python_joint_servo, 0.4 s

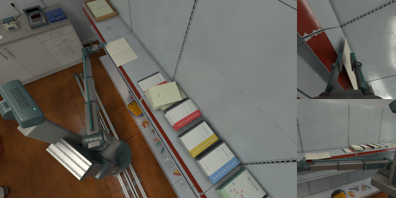R joints -50 91 254 254 -89 -76 -160, 880 639 29, 90 -44 -2, -14 -33 93, 21. Torso joints 679. Base. Camera 93 -460 1115, 39 25 -89, 55 -83 1
arm.servo_j([-0.868, 1.585, 0.254, 0.254, -1.547, -1.319, -2.798])
arm.gripper.move(0.021)
torso.move(0.679)
base.move(0.000, 0.000, 0.000)

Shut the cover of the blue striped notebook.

arm.servo_j([-0.852, 1.694, 0.229, 0.229, -1.516, -1.310, -2.337])
arm.gripper.move(0.019)
